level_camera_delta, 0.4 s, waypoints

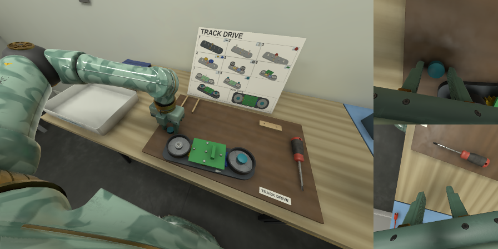R 436 236 81, 0 100 0, -18 0 98, 39. L -67 401 301, 0 100 0, 91 0 -41, 44. Base. Camera 425, 0 78 63, 100 0 0

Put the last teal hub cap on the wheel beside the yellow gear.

R500500500 L501500499500500500461 B500500500
